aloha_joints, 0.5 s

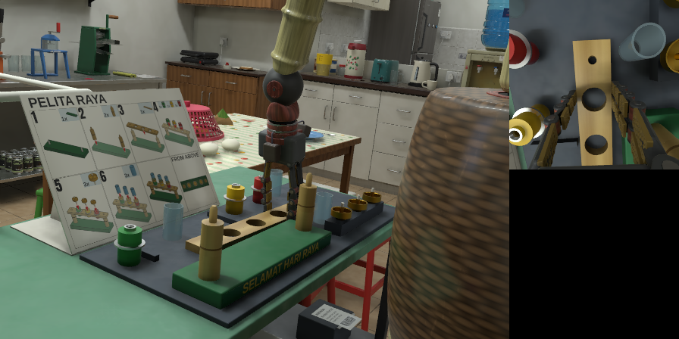R joints 18 59 13 92 -32 15 -81, 584 -219 38, 1 -15 -99, -100 -7 0, 57. Torso joints 427. Camera -76 680 410, 62 -75 -25, -75 -65 9
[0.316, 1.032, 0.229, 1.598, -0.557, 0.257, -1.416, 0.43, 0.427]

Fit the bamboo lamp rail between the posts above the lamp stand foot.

[0.304, 0.873, 0.197, 1.730, -0.441, 0.311, -1.525, 0.36, 0.427]
